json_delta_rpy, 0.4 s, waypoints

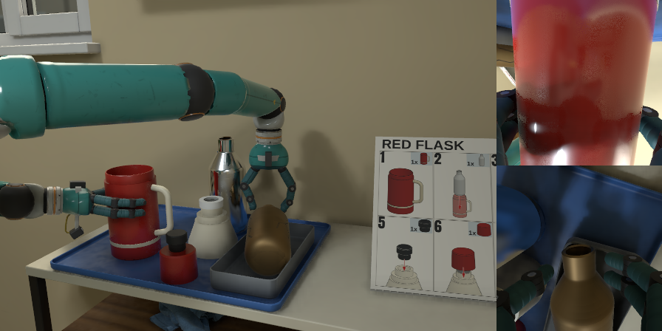R 614 -425 91, 0 2 -100, 32 -95 -2, 56, tips 0 -37 145, 12 36 147, -12 35 147. L 452 -162 126, 72 -68 -14, 69 73 1, 104, tips 0 61 146, 12 -61 147, -12 -60 147. Base. Camera -357 -782 431, 90 38 -23, 38 -92 -3

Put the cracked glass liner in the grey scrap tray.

{"right": {"position": {"x": 0.5, "y": -0.7, "z": -19.5}, "grip": 0.32, "thumb": {"thumb_x": 0.0, "thumb_y": 7.9, "thumb_z": 0.0}, "index": {"index_x": 0.0, "index_y": -7.8, "index_z": -0.1}, "middle": {"middle_x": 0.0, "middle_y": -7.8, "middle_z": 0.0}}, "left": {"position": {"x": 0.2, "y": -0.1, "z": -0.4}, "rotation": {"roll": 0.5, "pitch": 0.4, "yaw": 0.1}, "grip": 0.71, "thumb": {"thumb_x": 0.0, "thumb_y": -43.3, "thumb_z": -3.3}, "index": {"index_x": 0.0, "index_y": 35.1, "index_z": -0.7}, "middle": {"middle_x": 0.0, "middle_y": 35.9, "middle_z": -0.9}}, "base": {"forward": 0.1, "left": 0.0, "turn_left": 0.0}}
